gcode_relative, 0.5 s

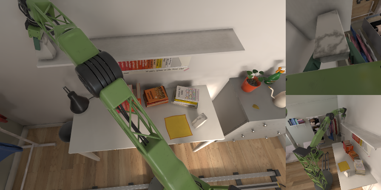R 1094 -228 1506, 34 25 -91, -58 81 0, 60. Base. Camera 273 50 2093, 27 -42 -87, -86 -51 -2

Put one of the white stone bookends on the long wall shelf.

G91 G1 X0.0 Y-0.6 Z-6.3 A0.0 B0.0 C0.0 S49.3
